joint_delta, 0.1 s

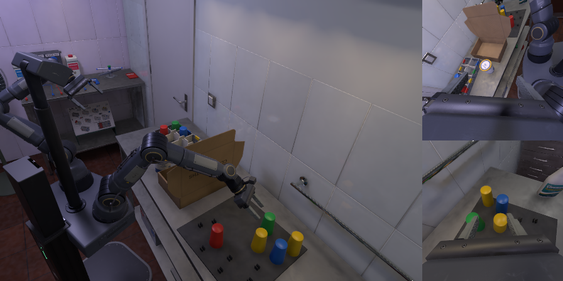R joints 43 21 -5 82 113 -31 74, 392 -736 1110, 18 -72 -67, -97 -24 0, 64. L joints -37 -32 -12 100 8 83 106, 256 174 1370, 32 -68 -66, -92 -5 -40, 110. Torso joints 587. Base. Camera -364 -991 1982, 68 47 -57, 60 -80 6

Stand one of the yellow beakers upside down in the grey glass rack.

R524546469496460565547500 B500500500
